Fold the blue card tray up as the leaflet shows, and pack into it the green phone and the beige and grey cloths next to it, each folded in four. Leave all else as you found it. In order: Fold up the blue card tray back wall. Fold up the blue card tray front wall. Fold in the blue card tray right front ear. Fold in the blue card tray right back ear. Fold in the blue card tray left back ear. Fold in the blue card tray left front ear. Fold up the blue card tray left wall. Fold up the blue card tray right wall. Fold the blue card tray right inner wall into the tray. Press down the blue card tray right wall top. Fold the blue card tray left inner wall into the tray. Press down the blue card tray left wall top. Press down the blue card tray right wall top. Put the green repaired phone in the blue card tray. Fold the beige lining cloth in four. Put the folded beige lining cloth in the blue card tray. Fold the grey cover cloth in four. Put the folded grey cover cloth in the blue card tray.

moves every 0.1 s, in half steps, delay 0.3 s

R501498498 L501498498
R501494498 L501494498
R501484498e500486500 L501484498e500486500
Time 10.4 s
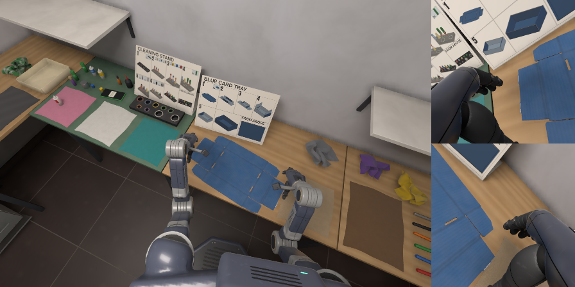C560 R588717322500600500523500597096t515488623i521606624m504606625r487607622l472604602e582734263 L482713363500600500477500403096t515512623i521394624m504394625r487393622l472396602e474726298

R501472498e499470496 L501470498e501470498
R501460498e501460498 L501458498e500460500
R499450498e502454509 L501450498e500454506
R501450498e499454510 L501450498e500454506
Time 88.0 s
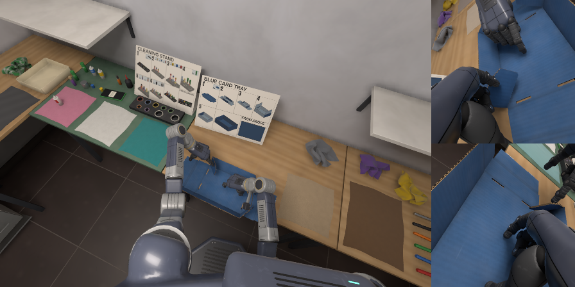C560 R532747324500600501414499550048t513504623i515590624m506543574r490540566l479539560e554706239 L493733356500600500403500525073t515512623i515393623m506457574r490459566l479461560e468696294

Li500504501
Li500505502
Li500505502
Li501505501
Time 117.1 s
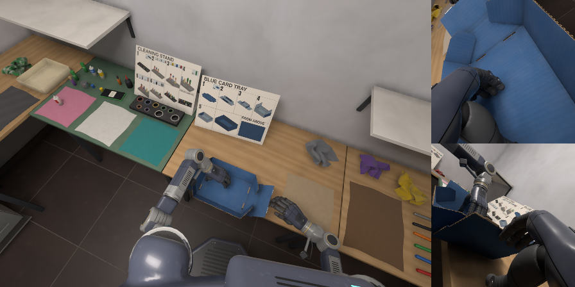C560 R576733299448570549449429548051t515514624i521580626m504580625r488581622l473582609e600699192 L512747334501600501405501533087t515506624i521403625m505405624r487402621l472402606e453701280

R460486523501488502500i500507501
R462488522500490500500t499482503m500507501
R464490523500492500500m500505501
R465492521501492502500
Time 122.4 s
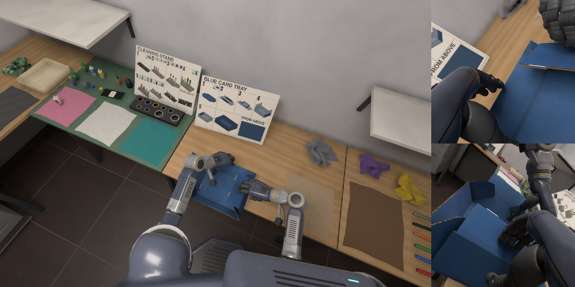C560 R546732315466592517417462541049t515515624i521579625m504579625r488580622l473581609e568711227 L521735349515598509415518450096t515510624i521399626m504397625r487396621l472398604e461708267

Ri500499501 L504524501502480499500
L502528499502488499500
L500530500
L500528500
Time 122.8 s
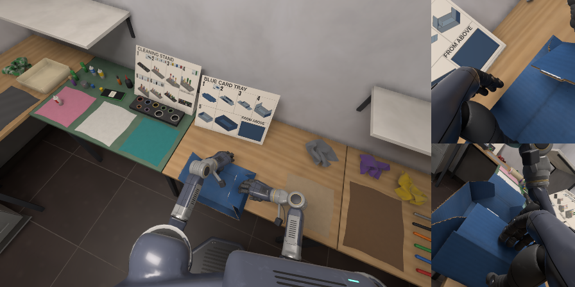C560 R546732315466592517417462541049t515515624i521579625m504579625r488580622l473581609e568711227 L523738352515598514429520432096t515510624i521398625m504395625r487395621l472397603e465710261

L498522499
L499520498
L499522496
L499524496
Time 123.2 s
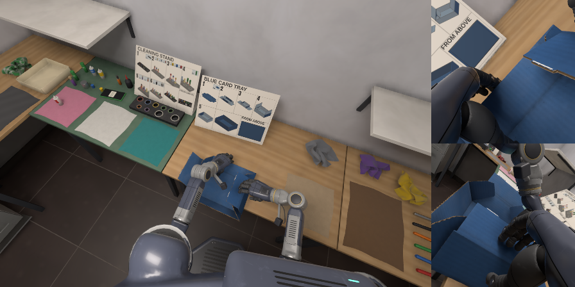C560 R546732315466592517417462541050t515515624i521579626m504579625r488580622l473581609e568711227 L523744353515598515432521430096t515510624i521396625m504395625r487395621l472397603e467710258

hold
Ri500498499
hold
Li501501500
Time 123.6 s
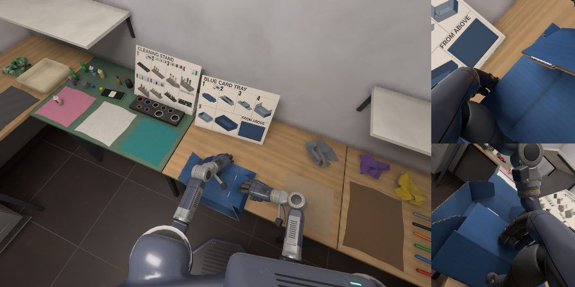C560 R547732314466592517417461541050t515515624i521580626m504579625r488580622l473581609e568711227 L523745353514598515432521430096t515511623i521396625m504395625r487395621l472397603e467710259

R502502499501502502500
R505498497505504510500t500499500m500501500r500501500l500501500 L498522493501502498500
R506496493508508515500i500499500m500502500l500502500
R505492489511512518500m500501500l500501500
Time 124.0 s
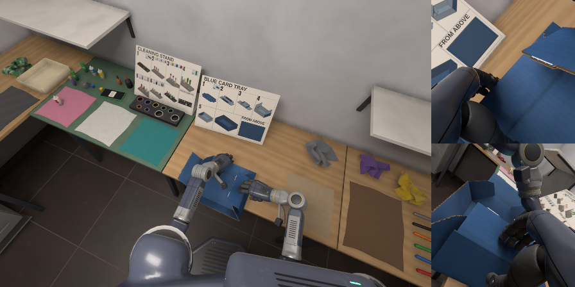C560 R547732314465592518418460541049t515515624i521579625m504579625r488580622l473581609e569711226 L523745353514598514432520429096t515511623i521395625m504395625r487395621l472397603e466710259

R507486483511514518500t500497500i500503500m500502500r500502500l500502500
R508482475511520518500t500499500i500503501m500500501r500501500l500500501
R507484469510524516500t500496500i500507501m500503500r500504500l500503500 Li501502501
R505486464509526513500t500499500i500504501m500501500r500501500l500501500 Lt500498501
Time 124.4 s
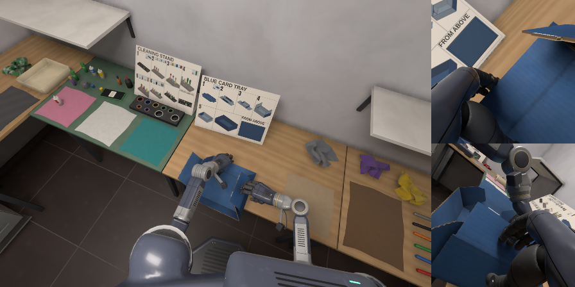C560 R548731313457586526425449543050t515514624i521577625m504580625r488580622l473583609e582711218 L523745353514598514432519429096t515511623i521395625m504395625r487395621l472397603e466710260

R503488463509528511500t500495500i500509500m500505500r500505500l500505500
R505492462508528509500t500499500i500504500m500501500r500501500l500501500
R503496461505528506500t500493500i500510499m500506500r500506500l500505499 Lt499499500
R501498461505530504500t500498500i500504499m500501500r500501500l500502499 Li500503501
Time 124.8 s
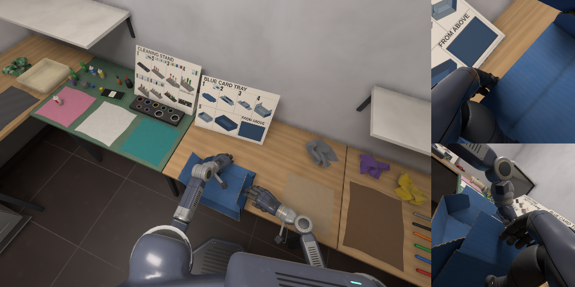C560 R549727306454578542442438552058t515511624i521584626m504583625r488584622l472586609e603701198 L523745353513598514432519429096t515510624i521395625m504395625r487395621l472397603e466710259

R498500464503530503500t500492500i500510499m500508500r500507500l500505499 Lt499500500
R497502468499528502500i501508499
R498502480500518500500l500502499
R498502493500508500500i501502500l500502499
